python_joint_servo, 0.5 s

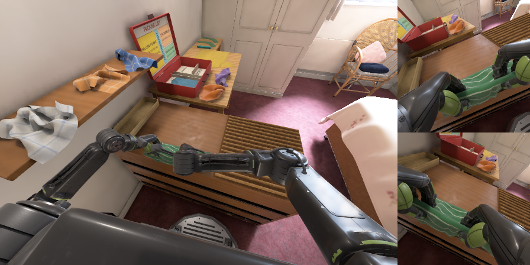R joints 62 -1 -94 102 25 -88 114, 365 163 771, -4 31 -95, 99 -8 -7, 5, tips 16 38 123, 21 58 125, 4 59 125, -12 65 121, -27 56 109. L joints -10 50 2 125 54 -67 27, 376 272 775, -9 -31 -95, -99 8 7, 8, tips 15 -37 123, 21 -59 124, 4 -61 125, -12 -66 121, -28 -60 109. Torso joints 349. Base. Head 12 50. Camera 96 19 1314, 63 13 -77, 21 -98 0
right.servo_j([1.076, -0.013, -1.643, 1.786, 0.434, -1.539, 1.994])
right.gripper.move(0.005)
right.move_thumb(0.016, 0.038, 0.123)
right.move_index(0.021, 0.058, 0.125)
right.move_middle(0.004, 0.059, 0.125)
right.move_ring(-0.012, 0.065, 0.121)
right.move_little(-0.027, 0.056, 0.109)
left.servo_j([-0.174, 0.870, 0.039, 2.183, 0.940, -1.177, 0.479])
left.gripper.move(0.008)
left.move_thumb(0.015, -0.037, 0.123)
left.move_index(0.021, -0.059, 0.124)
left.move_middle(0.004, -0.061, 0.125)
left.move_ring(-0.012, -0.066, 0.121)
left.move_little(-0.028, -0.060, 0.109)
torso.move(0.349)
base.move(0.000, 0.000, 0.000)
head.move(0.208, 0.872)

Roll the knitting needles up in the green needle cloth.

right.servo_j([1.048, -0.010, -1.641, 1.767, 0.436, -1.524, 2.002])
right.move_thumb(0.015, 0.038, 0.123)
right.move_index(0.021, 0.058, 0.124)
right.move_little(-0.027, 0.057, 0.109)
left.servo_j([-0.154, 0.870, 0.001, 2.150, 0.946, -1.183, 0.456])
left.move_middle(0.004, -0.062, 0.125)
left.move_little(-0.027, -0.061, 0.110)
head.move(0.206, 0.872)
